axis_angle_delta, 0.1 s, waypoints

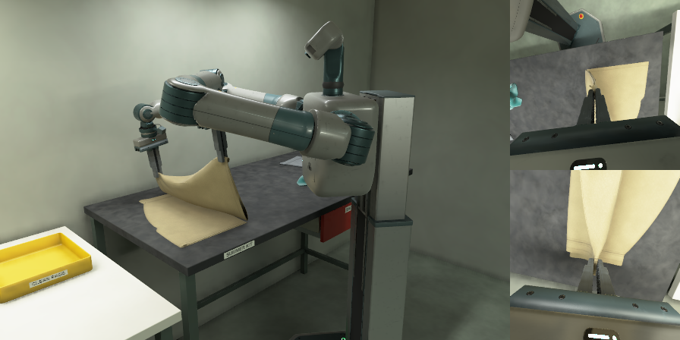R 670 -408 972, -11 -9 -99, 76 63 -14, 9. L 400 -96 1106, -11 -9 -99, 76 63 -14, 4. Base. Camera 405 1237 1432, -8 -96 -27, -100 9 -2

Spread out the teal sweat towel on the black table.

right position: 0.0 0.0 0.0; rotation: 0.50 -0.86 -0.01 0.7; gripper: 0.5
left position: 0.0 0.0 0.0; rotation: 0.09 -0.99 -0.11 0.4; gripper: 0.1
base: -0.1 -0.1 0.0
